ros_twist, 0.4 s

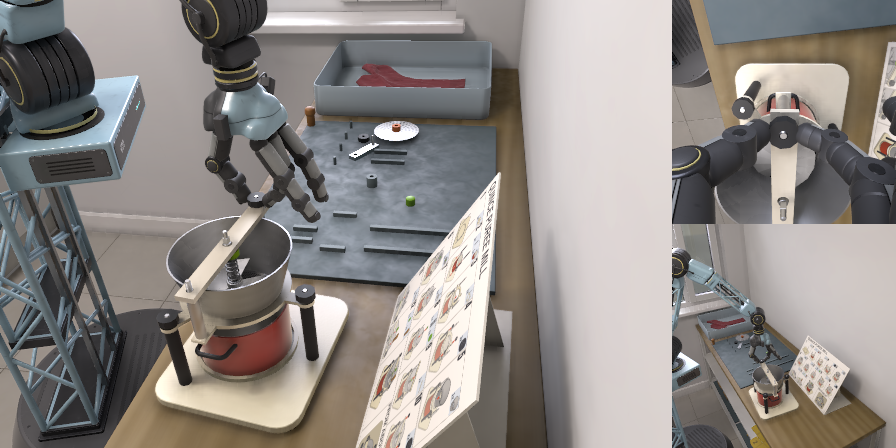R 437 -353 234, 0 0 -100, 88 -47 0, 20, tips 0 -23 175, 30 94 176, 0 20 177, -30 106 172. Base. Camera 494 -1171 711, 6 83 -56, 99 -12 -7

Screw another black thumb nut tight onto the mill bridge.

twist: {linear: {x: 0.000, y: 0.000, z: 0.002}, angular: {x: -0.01, y: 0.01, z: -0.02}}
gripper: {position: 0.001}
thumb: {thumb_x: 0.000, thumb_y: -0.085, thumb_z: 0.040}
index: {index_x: 0.000, index_y: 0.000, index_z: 0.000}
middle: {middle_x: 0.000, middle_y: 0.115, middle_z: 0.072}
ring: {ring_x: 0.000, ring_y: -0.005, ring_z: 0.006}
cmd_vel: {linear: {x: 0.000, y: 0.000}, angular: {z: 0.000}}
